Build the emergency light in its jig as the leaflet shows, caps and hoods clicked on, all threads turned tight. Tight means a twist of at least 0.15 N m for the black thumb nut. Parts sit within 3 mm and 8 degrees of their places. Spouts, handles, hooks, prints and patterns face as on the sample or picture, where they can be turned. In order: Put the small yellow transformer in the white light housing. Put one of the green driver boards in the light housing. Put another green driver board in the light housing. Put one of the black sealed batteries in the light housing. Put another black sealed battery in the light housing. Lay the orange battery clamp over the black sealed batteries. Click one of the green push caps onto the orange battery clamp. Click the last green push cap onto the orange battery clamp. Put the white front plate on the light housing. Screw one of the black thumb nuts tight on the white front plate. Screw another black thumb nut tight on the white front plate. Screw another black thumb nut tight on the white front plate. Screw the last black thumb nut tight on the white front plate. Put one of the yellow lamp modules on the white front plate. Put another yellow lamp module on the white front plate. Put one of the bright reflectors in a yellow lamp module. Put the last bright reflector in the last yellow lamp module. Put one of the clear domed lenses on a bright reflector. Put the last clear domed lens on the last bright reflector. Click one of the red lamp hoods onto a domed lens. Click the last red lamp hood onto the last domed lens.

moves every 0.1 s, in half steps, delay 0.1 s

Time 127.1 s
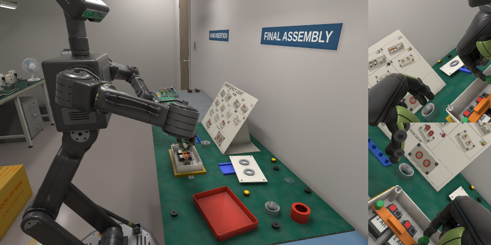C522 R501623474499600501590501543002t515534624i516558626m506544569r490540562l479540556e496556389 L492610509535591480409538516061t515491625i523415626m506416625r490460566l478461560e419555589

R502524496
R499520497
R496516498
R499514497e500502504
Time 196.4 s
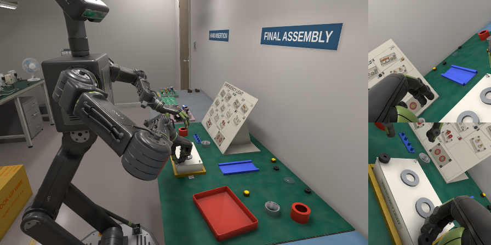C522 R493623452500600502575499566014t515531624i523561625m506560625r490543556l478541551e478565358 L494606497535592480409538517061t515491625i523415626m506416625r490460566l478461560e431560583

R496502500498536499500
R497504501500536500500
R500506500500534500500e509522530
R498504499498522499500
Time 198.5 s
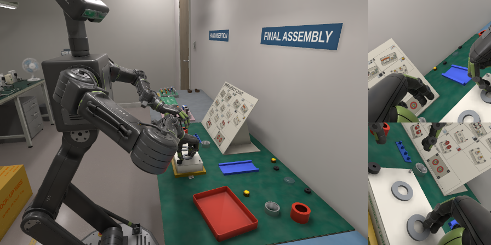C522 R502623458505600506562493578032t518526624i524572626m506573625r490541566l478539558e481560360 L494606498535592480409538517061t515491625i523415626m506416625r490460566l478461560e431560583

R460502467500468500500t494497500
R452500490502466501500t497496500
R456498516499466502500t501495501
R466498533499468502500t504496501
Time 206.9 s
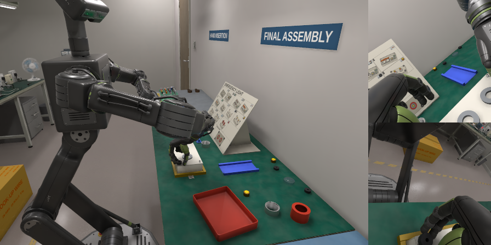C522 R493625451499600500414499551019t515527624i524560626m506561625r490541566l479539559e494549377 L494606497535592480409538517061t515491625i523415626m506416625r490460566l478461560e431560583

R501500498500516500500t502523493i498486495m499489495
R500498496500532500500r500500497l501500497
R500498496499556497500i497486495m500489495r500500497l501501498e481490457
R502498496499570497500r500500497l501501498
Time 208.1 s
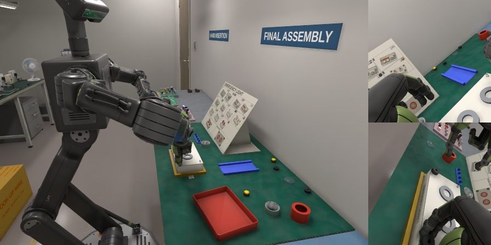C522 R493625452498600500516500599012t509532623i524556625m507562625r490541557l479541551e483548357 L494606498534592480409538517061t515491625i523415626m506416625r490460566l478461560e431560583

R501500492498564499500
R503500493499536497500t514519494i497490496m498484493r500502499l500501500
R504500491499514497500
Rt516519494i497490496
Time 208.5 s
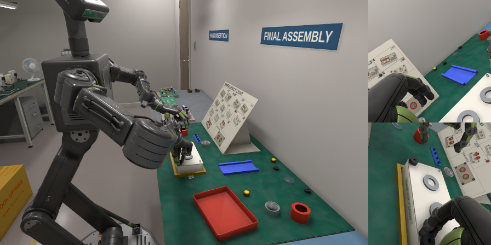C522 R492625452499600501542500591012t509533622i524556625m506563625r490543556l478542551e480555355 L494606498535592480409538517061t515491625i523415626m506416625r490460566l478461560e431560583

hold
Rt510510497i499494497m500491496
R506498492t501501500i500499500m500499500
Rt500498500i500502500m500502500
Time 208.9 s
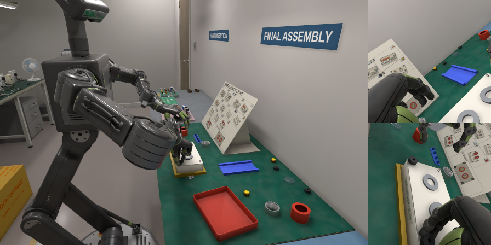C522 R493625452499600500543500591013t509532623i525557625m507564625r490543556l478542551e480555355 L494606498535592480409538517061t515491625i523415626m506416625r490460566l478461560e431560583

Rt500496500i500504500m500504500
R505498493500498500500t502493501i501510500m500506500r500499502l500499501
R504498495500490500500t503494501i500511500m500506500r500496503l500498503
R505498498498478499500t504496501i499511500r500499503l501498506
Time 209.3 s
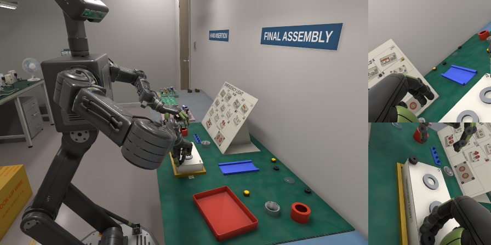C522 R493624451499600500540500592027t510526623i526566625m506570625r490542558l478541552e480554355 L494606497535592480409538517061t515491625i523415626m506416625r490460566l478461560e431560583

R500498500500458500500t504499501i497506500m500501500r500499506l501499503
R498498499500444500500t503499501i498502500
R498498499500440500500i499499500l500500502
R500498500500440500500t501500500i500497500r500500502
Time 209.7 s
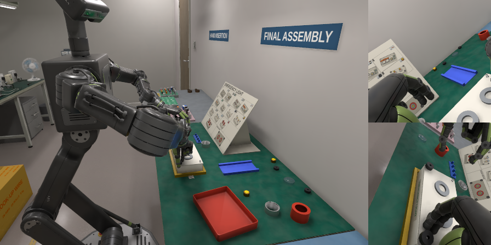C522 R493625451499600499504501600031t514525625i523571625m506571625r490541563l478540556e484546358 L494606497535592480409538517061t515491625i523415626m506416625r490460566l478461560e431560583

R500498500500442500500r500500502e516504524
R499498502500442500500i501498500r500500502l500500502e507534518
R497498501500430500500m500499500e507552525
R496498500500414500500
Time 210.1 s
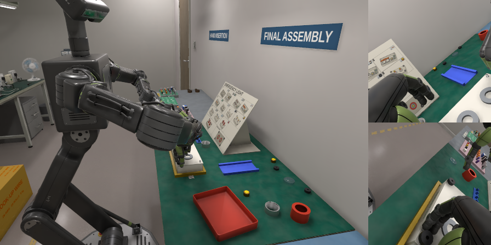C522 R494625451500600499459501591029t515525624i524569625m506571625r490541565l478540559e487551363 L494606497535592480409538517061t515491625i523415626m506416625r490460566l478461560e431560583

R497498503502424501500m500499500
R498498504502460501500m500499500l501499501
hold
hold
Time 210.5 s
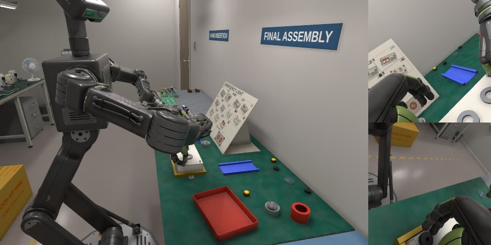C522 R494625451499600500431499572029t515525624i524568625m506569625r490541566l479539560e490554369 L494606498534592480409538517061t515491625i523415626m506416625r490460566l478461560e431560583

hold
hold
R500500500t500505500i500496500m500495500
R502500501
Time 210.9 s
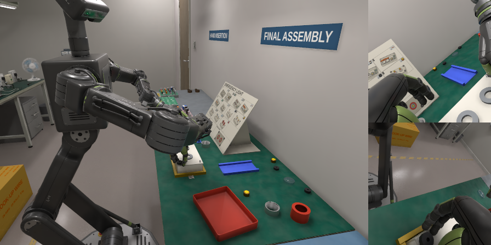C522 R494625451499600500431500572027t515526624i524568625m506568625r490541566l479539560e490554369 L494606497535592480409538517061t515491625i523415626m506416625r490460566l478461560e431560583

Ri500496500m500495500
Rt500504500i500496500m500495500
Rt500504500i500495500m500495500
R499500497500504500500t500504500i499500500m500501500
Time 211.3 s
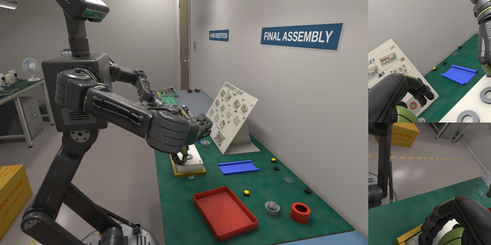C522 R494625452499600500431500572017t515531625i524563626m506563626r490541566l479539560e490554369 L494606497535592480409538517061t515491625i523415626m506416625r490460566l478461560e431560583

R499500497500512500500t500504499i499498499m500498499
R499500497498524499500t501514496i498493498m500493497r500500498l500500498
R499500497498544499500t503522492i498488496m499487495r500500497
R499500497500564500500t504523491i498487496m499487495l501500497e480484461
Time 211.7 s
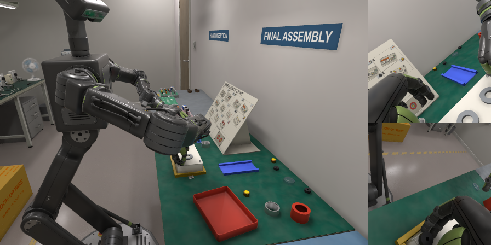C522 R494625451499600499445500584014t513533624i524563625m506563625r490541564l479539558e488553366 L494606497535592480409538517061t515491625i523415626m506416625r490460566l478461560e431560583

R502500496501574498500t505524491i498486496m499486495r500500497l501501497
R503500497499576497500t508523491r500500497
R503500497500574500500t510523491i497488496m499486494l500500498e472512468
R503502497500574500500t513523491m499485494r500500497l500500498e462542466
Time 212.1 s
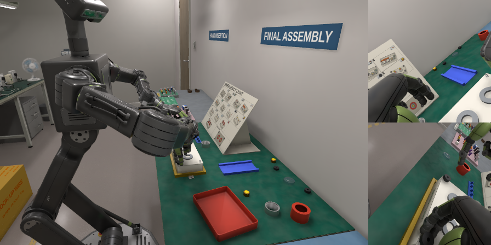C522 R493625451499600500496500600012t507534623i525560625m506563625r490541561l479540555e483551358 L494606498535592480409538517061t515491625i523415626m506416625r490460566l478461560e431560583

R502502494498576499500
R505500493499574497500t517524491i498492497m499485494r500501497l500501498
R505500493499552497500t520523491i498492497l500501498
hold
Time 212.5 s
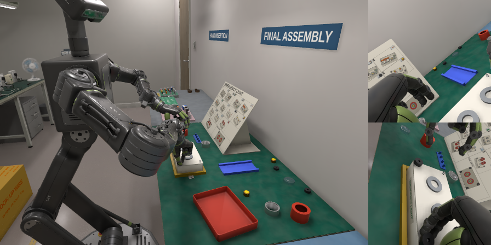C522 R493625452499600501541500591009t504536622i525558625m506562625r490541558l479540553e477560354 L494606498535592480409538517061t515491625i523415626m506416625r490460566l478461560e431560583

Rt522522491i497491496r499501498l500501499
R505500493498504499500
hold
Rt516519494i497492497m499488495r500501499l500500499
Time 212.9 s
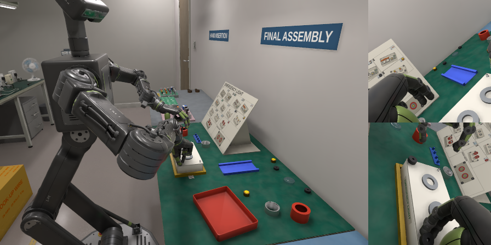C522 R493625452499600501542500591009t505536622i525559624m506562625r490542556l478541552e477560354 L494606497535592480409538517061t515491625i523415626m506416625r490460566l478461560e431560583

R504498495t507507499i499496499m500495499r500501500l501500500
Rt499499500i500501500m500501500r500500501l500500501
R505496493t500497500i500503500m500503500r500499501l500500501
Rt500495500i500505500m500505500
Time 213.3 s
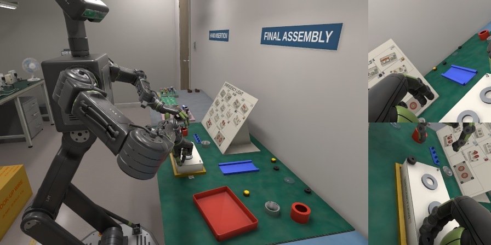C522 R493624451498600501543500590012t503535622i526560625m506564625r490542557l478541552e477560354 L494606497535592480409538517061t515491625i523415626m506416625r490460566l478461560e431560583

Rt506485501i501513500m500511500r500498503l500500502
Rt508487502i500514501m500511500r500499504l501497503
Rt508492501i499513500m500504500l501499503
R497496501t506498501i497503500r500500502
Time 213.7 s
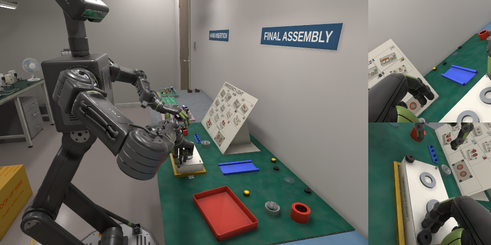C522 R494624451499600500544500590038t511522624i526575625m506575625r490541560l478539555e477560354 L495606497534592480409538517061t515491625i523415626m506416625r490460566l478461560e431560583

R496488500i498498500r500500502l500500502
R496478500i499496500r500500502
R498472499t501500500r500500502l500500502
R498474499t501500500i500499500r500500502
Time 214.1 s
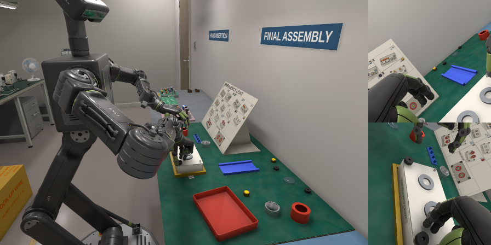C522 R494621451499600500544500590036t514521624i524573625m506573625r490541563l478540557e477559354 L494606497535592480409538517061t515491625i523415626m506416625r490460566l478461560e431560583

R498482499r500500502l501500502
Rr500500502
Rr500500502
Rl500500501
hold
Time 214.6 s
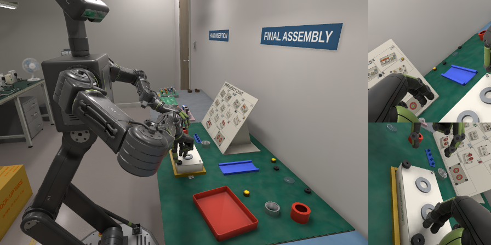C522 R494619451499600500544501590036t515521624i524573625m506573625r490540566l479540559e477558353 L494606497535592480409538517061t515491625i523415626m506416625r490460566l478461560e431560583

B506500500
B517500500
B530500500
B541500500
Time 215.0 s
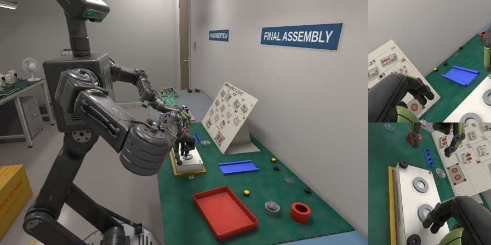C522 R499618452500600500544500590036t515521624i524573625m506573625r490540566l478540559e484558355 L499605498535591480409539517061t515491625i523415626m506416625r490460566l478461560e437560585

B548500499
B549500499
B546499499
B540499499
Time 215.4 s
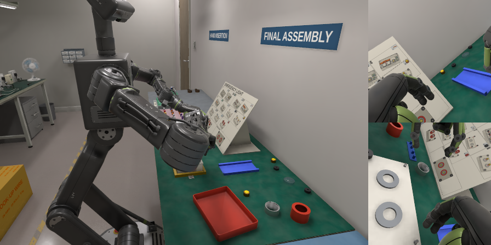C522 R521619456499600500544501590036t515521624i524573625m506573625r490540566l478540559e504558358 L522606502534592480409538517061t515491625i523415626m506416625r490460566l478461560e458560588

B530500499
B518500500
hold
hold
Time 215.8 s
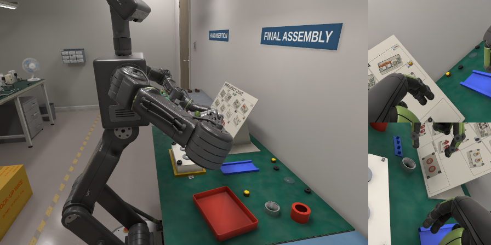C522 R530619457499600500544501590036t515521624i524573625m506573625r490540566l478540559e512558359 L531606503534592479409538517061t515491625i523415626m506416625r490460566l478461560e466560590

hold
hold
hold
hold
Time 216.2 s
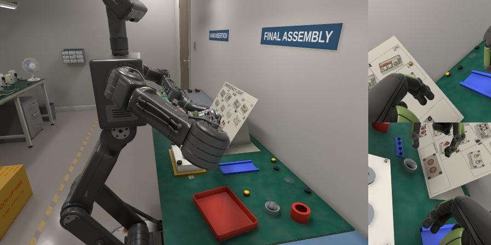C522 R529619457499600500544501590036t515521624i524573625m506573625r490540566l478540559e512558360 L529606503534592480409538517061t515491625i523415626m506416625r490460566l478461560e466560590

hold
hold
hold
hold
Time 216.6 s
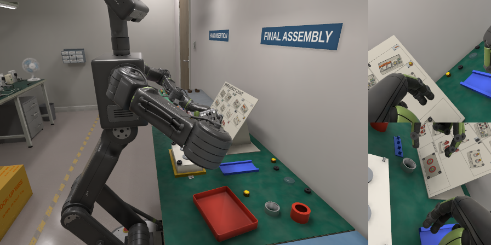C522 R529619457499600500544501590036t515521624i524573625m506573625r490540566l478540559e512558360 L530606503534592480409538517061t515491625i523415626m506416625r490460566l478461560e466560590

R515490500500504500500 L497488507504506502500
R534484502500510500500 L495480517507512503500
R558490501500514500500 L490480533512518503500
R576502500500518500500 L482486547514524504500
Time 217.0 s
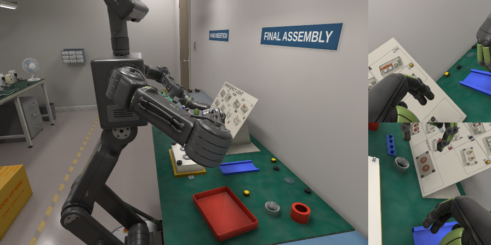C522 R536617457499600500549501587036t515521624i524573625m506573625r490540566l478540559e514557361 L529603507531593482410535526061t515491625i523415626m506416625r490460566l478461560e463554593

R589510501501522498500 L472488555515528506500
R595514502501524498500 L461490560514530508500
R600516502500524500500e526504535 L453492558514530508500
R600516502500522500500e527502538 L450494555514530508500
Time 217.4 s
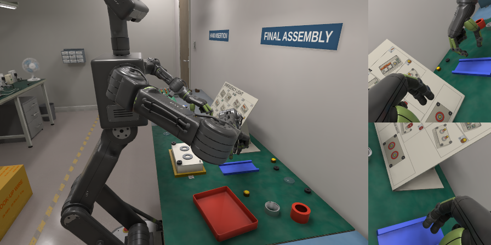C522 R557620458498600500563501577036t515521624i524573625m506573625r490540566l478540559e518558367 L521601520523596486417527548061t515491625i523415626m506416625r490460566l478461560e447543598

R595516502499522497500 L454496552514530508500
R591516500499522497500 L458496552512530507500
R593516501501522498500 L460496552511530509500
R596516500501524498500 L461496555511532509500
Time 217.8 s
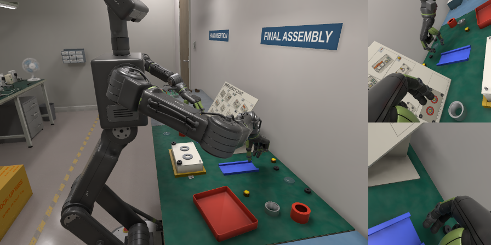C522 R578624458499600500575501566036t515521624i524573625m506573625r490540566l478540559e523560377 L511601532515598491428517567061t515491625i523415626m506416625r490460566l478461560e431538599

R594518499501522498500 L461496555511534509500
R587518500501520498500e525506563 L461496555510534511500
R570518500499518497500 L462498553509532510500
R553518499499514497500 L463498550509530510500
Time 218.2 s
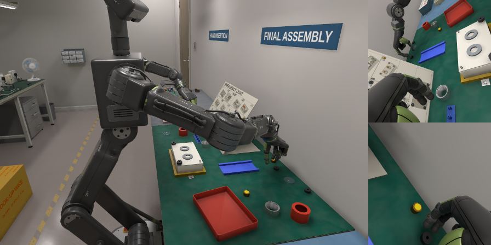C522 R597629459499600500584501554036t515521624i524573625m506573625r490540566l478540559e528562389 L503601544507600496445507583061t515491625i523415626m506416625r490460566l478461560e423538598

R527514498501508498500 L470502539507524509500
L480506526506518507500
L487506514502512505500
R499498497
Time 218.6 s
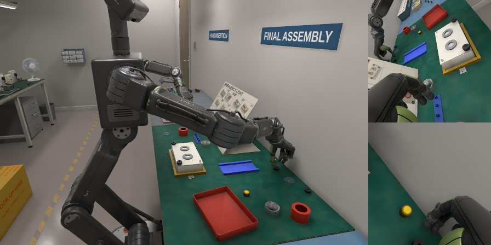C522 R601631459500600500586500551036t515521624i524573625m506573625r490540566l478540559e529563392 L498602551501600499457501590061t515491625i523415626m506416625r490460566l478461560e421538598

hold
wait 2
L497498497
hold
R499496497
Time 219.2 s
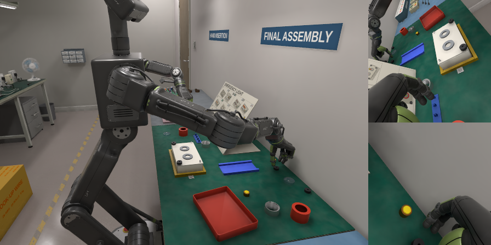C522 R601631459500600500586500551036t515521624i524573625m506573625r490540566l478540559e529563393 L498602551501600499458501591061t515491625i523415626m506416625r490460566l478461560e421538598

hold
hold
hold
R498512495
R497526492
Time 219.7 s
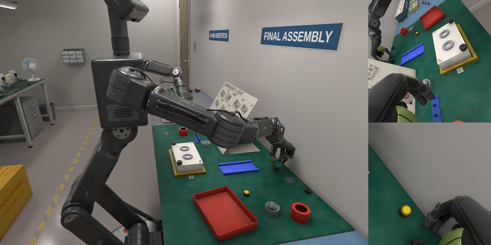C522 R601631459500600500586500551036t515521624i524573625m506573625r490540566l478540559e529563393 L498602551501600499458501591061t515491625i523415626m506416625r490460566l478461560e421538598

R496530494
R497524497
R496514498
hold
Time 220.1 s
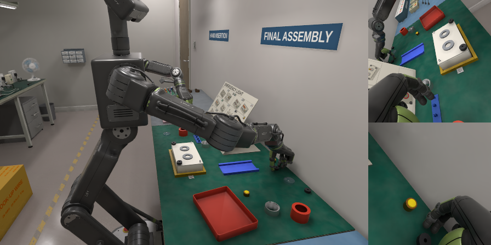C522 R600637458500600500586500551036t515521624i524573625m506573625r490540566l478540559e528566394 L498602551501600499458501591061t515491625i523415626m506416625r490460566l478461560e421538598

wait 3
R499498497t500505500i500496500m500495500
R499500497
Ri500496500m500495500
Rt500504500i500496500m500495500
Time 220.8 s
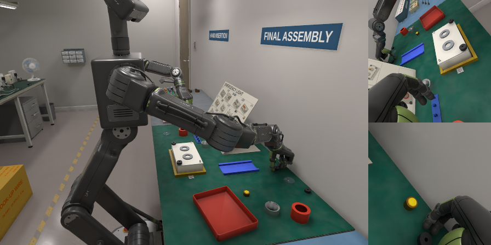C522 R601637458500600500586500551029t515525624i524569625m506568625r490540566l478540559e528566394 L498602551501600499458501591061t515491625i523415626m506416625r490460566l478461560e421538598

Rt500504500i500496500m500495500
Rt500505500i500496500m500495500
Rt500505500i500496500m500495500
Rt500506500i500496500m500495500
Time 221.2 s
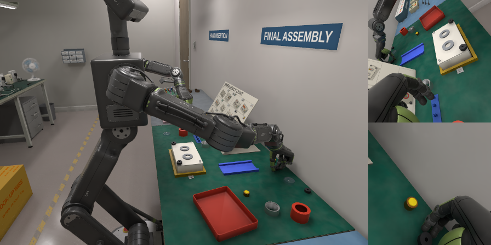C522 R600637458500600500586500551021t515528625i524564625m506563625r490540566l478540559e528566394 L498602551501600499458501591061t515491625i523415626m506416625r490460566l478461560e422538598

Rt500506500i500496500m500495500
R498498499t500502499i500495500m500500499
R493486501500498500500t501506498i500499500m500498499
R482470507500494500500t501512497i499497499m500495498r500500498l501500499
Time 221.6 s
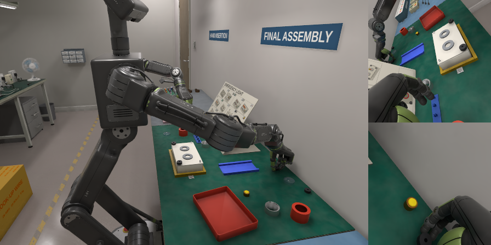C522 R600637458499600500586501551017t514528625i524561626m506560625r490540566l478540559e528566393 L498602551501600499458501591061t515491625i523415626m506416625r490460566l478461560e422538598

R458464517501490498500t502516496i499495498m500493498r500500497l501500497
R433468528500486500500t501512497i499495498m500494498
R418476534500482500500i499494498m500494497r500500497e495490472
R411478540500480500500t501512497i498493498r500500497l500500498e495490476
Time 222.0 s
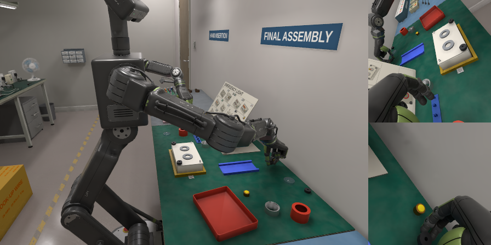C522 R590630463500600500581500558015t515531625i524562626m506560626r490540563l479540557e527563387 L498602551501600499458501591061t515491625i523415626m506416625r490460566l478461560e421538598

R408480541500480500500t501513496m500493497l500500498e495496482
R408480541501482503500t501515496i498492498r500500497l500500498e496500489
R406482540501482503500i499492497l500501498e496502494
R406482540500480500500r500501497l500501498
